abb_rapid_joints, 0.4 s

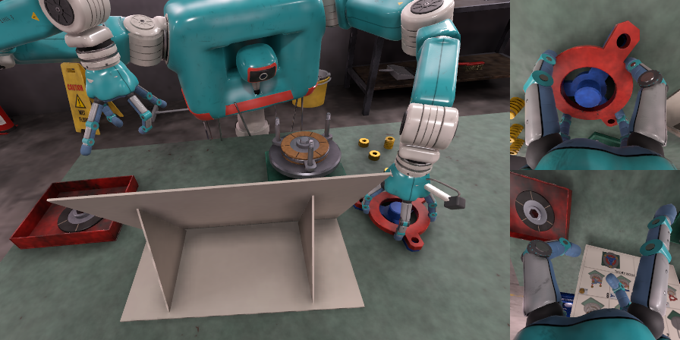R joints 70 92 -43 129 112 -99 17, 326 -340 224, 0 0 -100, 75 66 0, 53, tips 0 -33 113, 92 0 112, 0 33 114, -96 0 108. L joints 90 28 -95 58 -77 73 12, 575 128 19, -1 0 -100, 84 -55 -1, 111, tips 0 58 125, 70 0 124, 0 -66 124, -54 0 123. Torso joints 403. Base. Camera 854 -246 490, -74 21 -64, 34 94 -9
T_ROB_R: MoveAbsJ [70.5,92.0,-43.3,129.1,112.4,-99.0,16.5], vmax, fine, tool0;
T_ROB_R: g_MoveTo 53.0;
T_ROB_R: Set_thumb [0.0,-33.4,113.5];
T_ROB_R: Set_index [91.8,0.0,112.4];
T_ROB_R: Set_middle [0.0,33.0,113.5];
T_ROB_R: Set_ring [-96.4,0.0,108.4];
T_ROB_L: MoveAbsJ [90.2,27.8,-94.6,57.6,-76.7,72.6,11.9], vmax, fine, tool0;
T_ROB_L: g_MoveTo 110.7;
T_ROB_L: Set_thumb [0.0,57.9,124.6];
T_ROB_L: Set_index [69.9,0.0,123.7];
T_ROB_L: Set_middle [0.0,-66.2,124.3];
T_ROB_L: Set_ring [-54.1,0.0,123.2];
Set_torso [402.7];
Set_base [0.0,0.0,0.0];

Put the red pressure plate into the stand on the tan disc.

T_ROB_R: MoveAbsJ [70.4,92.3,-43.2,129.3,112.6,-98.8,16.5], vmax, fine, tool0;
T_ROB_R: Set_thumb [0.0,-33.5,113.5];
T_ROB_R: Set_index [95.1,0.0,109.2];
T_ROB_R: Set_middle [0.0,33.7,113.4];
T_ROB_R: Set_ring [-95.7,0.0,108.6];
T_ROB_L: MoveAbsJ [93.9,30.9,-94.0,62.0,-75.0,74.9,13.6], vmax, fine, tool0;
T_ROB_L: g_MoveTo 95.7;
T_ROB_L: Set_thumb [0.0,44.5,125.3];
T_ROB_L: Set_index [41.2,0.0,128.5];
T_ROB_L: Set_middle [0.0,-39.6,127.3];
T_ROB_L: Set_ring [-27.3,0.0,121.2];
